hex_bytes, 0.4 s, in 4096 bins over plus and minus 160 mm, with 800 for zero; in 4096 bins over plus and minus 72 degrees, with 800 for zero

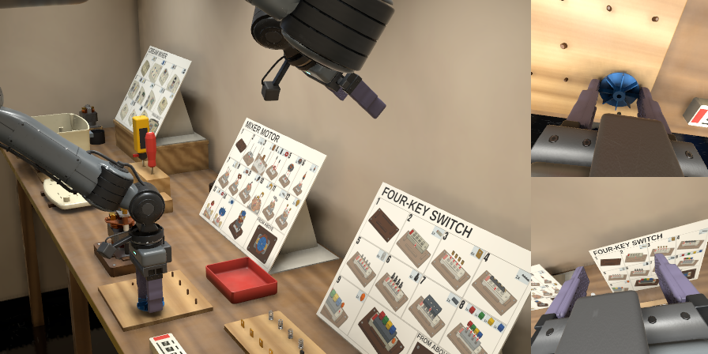R 153 243 1172, 66 65 37, 42 9 -90, 94. L -237 686 1316, 0 100 0, 45 0 -89, 55. Base. Camera 720, 0 31 95, 100 0 0

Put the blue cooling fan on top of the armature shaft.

8008008008008008000008395AA5B1800800800896800800800
